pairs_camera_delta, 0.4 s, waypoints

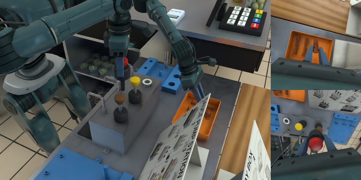R -43 -70 773, 1 78 63, -7 63 -77, 51. L 251 31 964, 42 82 39, -45 56 -70, 20. Base. Camera 1567, -1 -77 -63

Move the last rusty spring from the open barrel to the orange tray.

R: position x=+0 y=+0 z=+0 rotation rx=+0.0 ry=-0.1 rz=+0.0 grip=-8 | L: position x=-15 y=+26 z=+32 rotation rx=+1.2 ry=-1.1 rz=+1.3 grip=-3 | base forward=+0 left=+0 turn_left=+0.0
